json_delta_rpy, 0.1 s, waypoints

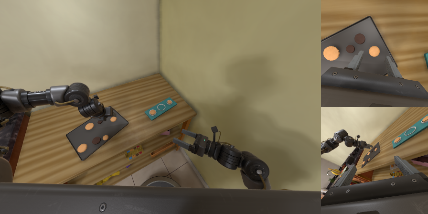R 353 -90 156, 48 86 -17, 66 -48 -57, 110. L 515 342 77, 41 6 -91, 16 -99 0, 62. Base. Camera 127 2 648, 64 1 -77, 2 -100 0

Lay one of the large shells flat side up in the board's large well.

{"right": {"position": {"x": -0.1, "y": -0.8, "z": 0.0}, "rotation": {"roll": 0.0, "pitch": -0.1, "yaw": 0.0}}, "left": {"position": {"x": -16.2, "y": 56.4, "z": 0.8}, "rotation": {"roll": 0.2, "pitch": -0.2, "yaw": 1.1}}, "base": {"forward": 0.1, "left": 0.0, "turn_left": 0.0}}
